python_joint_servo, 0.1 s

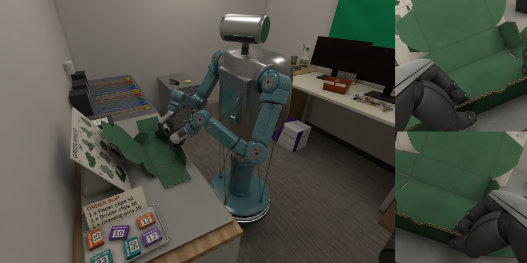R joints 29 13 -33 114 15 -86 54, 488 -51 861, -4 40 -92, 99 -9 -9, 0, tips 14 38 124, 20 49 124, 4 54 124. L joints 31 20 -37 118 16 -83 62, 483 65 863, 1 -39 -92, -99 -12 4, 6, tips 16 -29 123, 21 -49 125, 3 -52 124. Torso joints 282. Base. Camera 719 895 1493, -33 -78 -54, -92 40 -1
right.servo_j([0.514, 0.223, -0.569, 1.992, 0.263, -1.503, 0.942])
right.gripper.move(0.000)
right.move_thumb(0.014, 0.038, 0.124)
right.move_index(0.020, 0.049, 0.124)
right.move_middle(0.004, 0.054, 0.124)
left.servo_j([0.534, 0.349, -0.653, 2.057, 0.272, -1.456, 1.074])
left.gripper.move(0.006)
left.move_thumb(0.016, -0.029, 0.123)
left.move_index(0.021, -0.049, 0.125)
left.move_middle(0.003, -0.052, 0.124)
torso.move(0.282)
base.move(0.000, 0.000, 0.000)

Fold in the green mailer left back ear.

right.servo_j([0.512, 0.222, -0.571, 1.974, 0.258, -1.493, 0.940])
right.move_thumb(0.019, 0.068, 0.111)
right.move_index(0.020, 0.036, 0.117)
right.move_middle(0.005, 0.046, 0.121)
left.servo_j([0.555, 0.342, -0.646, 2.071, 0.290, -1.497, 1.073])
left.gripper.move(0.026)
left.move_thumb(0.016, -0.020, 0.124)
left.move_index(0.022, -0.067, 0.124)
left.move_middle(0.003, -0.065, 0.124)
